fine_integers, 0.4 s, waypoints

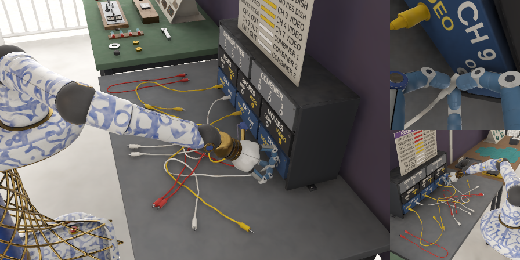R 725 -336 864, 80 -1 -60, 29 -87 40, 11, tips 0 -15 132, 10 5 130, -12 6 132. Base. Camera 274 -1065 1628, 23 76 -60, 96 -29 -1
72521,-33629,86357,25304,6577,12648,1058,0,-1514,13159,1024,467,13049,-1201,613,13208,0,0,0

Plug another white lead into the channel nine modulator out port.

72936,-33665,86419,24327,6489,13908,0,0,-814,12759,524,267,12749,-415,-109,12608,-2,-4,0
